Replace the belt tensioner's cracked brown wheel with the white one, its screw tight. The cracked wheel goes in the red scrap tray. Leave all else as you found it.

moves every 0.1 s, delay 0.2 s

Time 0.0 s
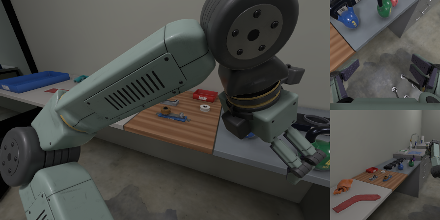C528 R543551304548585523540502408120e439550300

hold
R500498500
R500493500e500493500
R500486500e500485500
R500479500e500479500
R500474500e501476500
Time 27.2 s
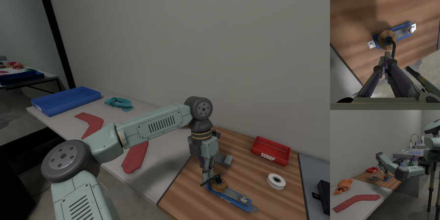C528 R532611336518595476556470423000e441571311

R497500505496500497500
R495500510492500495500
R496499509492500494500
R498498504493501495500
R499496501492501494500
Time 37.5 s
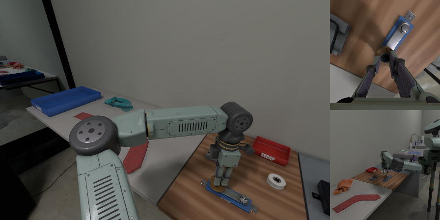C528 R544615338500600500497500400024e456558317

hold
hold
hold
R500500500
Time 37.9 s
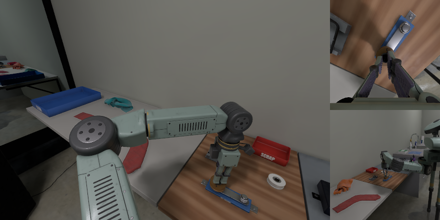C528 R544615338500600500497500400011e456558317

hold
hold
hold
hold
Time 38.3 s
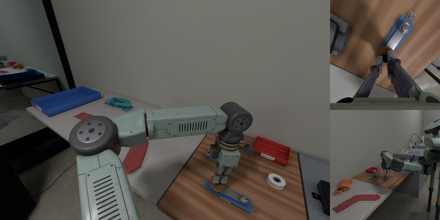C528 R544615338500600500497500400010e456558317

R500500500500489500500
R500500500500477500500
R500499500500466500500
R500499500500459500500e500502501
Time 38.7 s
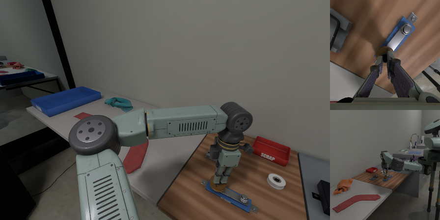C528 R544615338500600500513500401010e456556317

R500499500500455500500
R500499500500455500500e500502501
R499499500500461500500e499506502
R500500500500470500500
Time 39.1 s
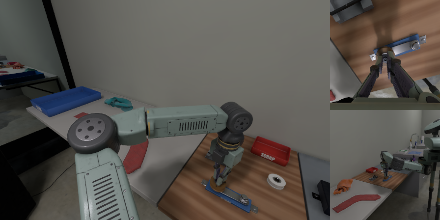C528 R544615338500600500571500429010e456556317

R500500500500479500500
R500500500500488500500
R500498500500495500500
R500497500
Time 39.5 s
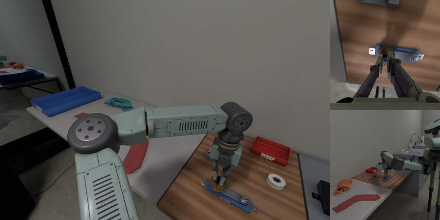C528 R543615338500600500590500456010e456556316

hold
hold
hold
R500494500
R499489498
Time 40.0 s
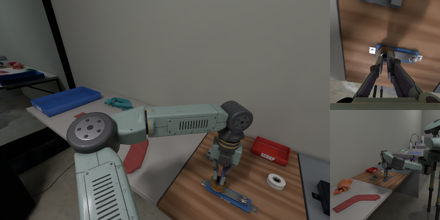C528 R543614338500600500591500458010e456555316

R495489490
R492493480e489498492
R488499470e484500489
R486508465e482501488
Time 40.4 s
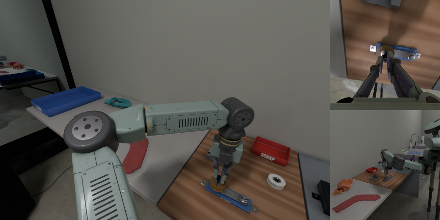C528 R542610335500600500591500457010e453553314

R490519474e487506494
R495527486
R498526495
R499520499
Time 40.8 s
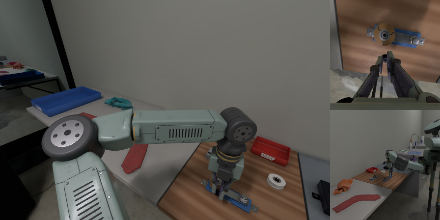C527 R538614323500600501590501457010e448554311

R500514500
R500509500
R500504500
R500502500500500500514
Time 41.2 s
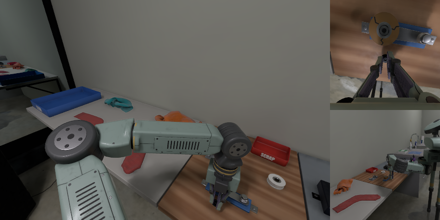C528 R537624322500600500590500457010e447558312

hold
hold
hold
hold
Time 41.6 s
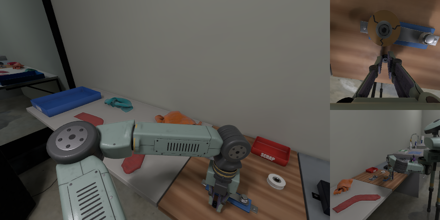C528 R537624322500600500590500457021e447558312

hold
R500490500
R500479500501500500540
R500469501502500499540
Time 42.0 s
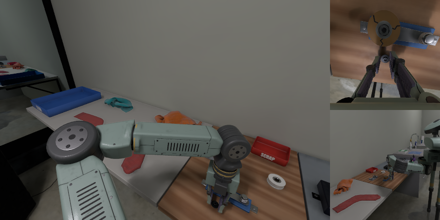C528 R537623322500600500590500457024e447558312

R502466503503500499540
R504477510507500497540e497502499
R506493516512500494540e492517502
R507503519515500493540e491516500
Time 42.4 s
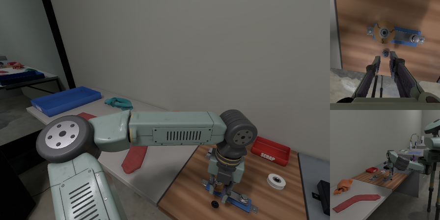C527 R538610324502600507590501457028e447554310

R508506519516500493539e492508497
R508509517515500493500e493507497
R507512515511500494500
R505515512507500497500
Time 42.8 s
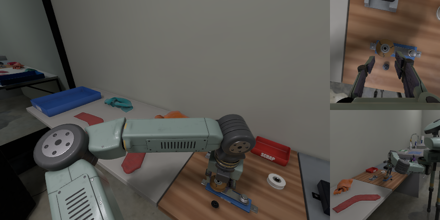C528 R541613332513595528591500458061e443559309

R504517509
R502513506
R501509504
R501505501
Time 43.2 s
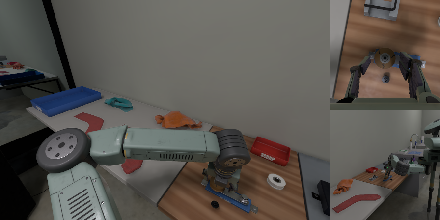C528 R543619336515593534591501458074e443562310

hold
R500501500
R500500501500500499460
R500500500500500499460
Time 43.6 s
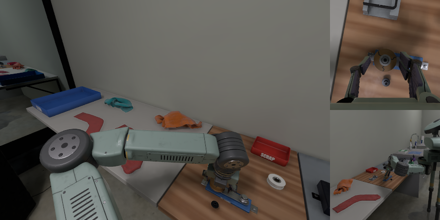C528 R543621337515593534591501458074e444563311

R500500500500500500460
R500500500500500500460
R500500500500500500460
R500500500500500500460
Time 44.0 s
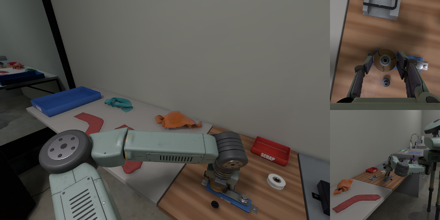C528 R543621337516593534591500458055e443563311

R500500500500500500490
R500500500500500500490
R500500500500500500490
hold
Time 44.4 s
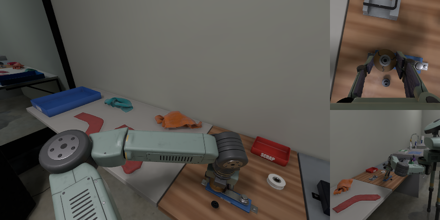C528 R543621337516593534591500458054e443563311

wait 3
R500493500
R500485500
R500478500
R502476501
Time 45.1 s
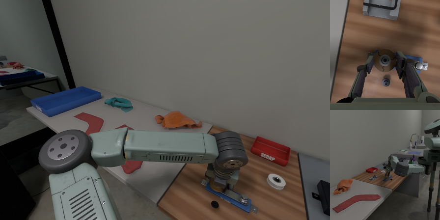C528 R543619337516593534591500458054e443562310

R514480509500501500500
R528486517500503500500
R538494523500504501500
R543498527501505500500
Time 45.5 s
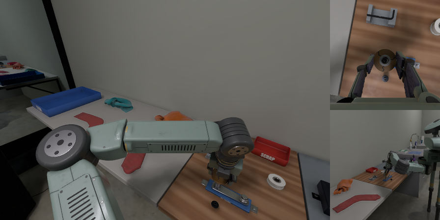C528 R547610339516593534590500456054e449558313

R545500528501505499500
R545501529501505499500
R544500528501505500500
R544500528501505500500
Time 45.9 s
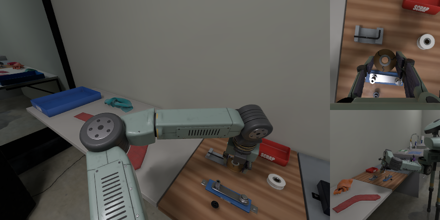C528 R566609351518593532587500450054e468558323

R546500528501505499500
R545501528501505499500
R545500528501505499500
R545500529501505499500
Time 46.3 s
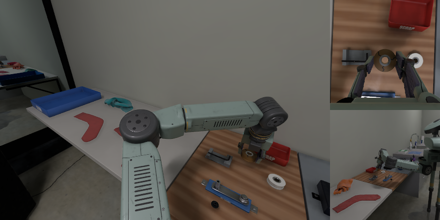C528 R586609363520593531583500444054e487560328

R545501529501505499500
R544501528501505499500
R544500528501504500500
R541501526501504500500
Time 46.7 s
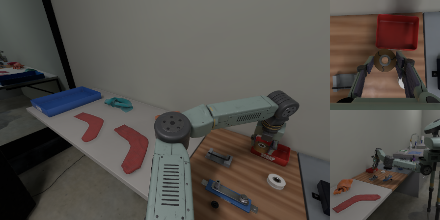C528 R605609375523593529578500438054e509564330

R531506519501503499500
R518510512502502499500
R508510507
R502509503
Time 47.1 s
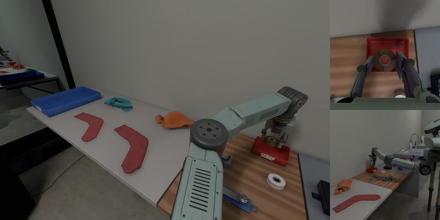C528 R621611384524593527575500434054e527568326

hold
hold
R500500500
hold
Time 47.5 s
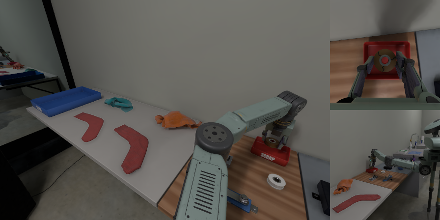C528 R622613385525593529575501433054e527569327

hold
hold
R501508499
R502517499
R502523500
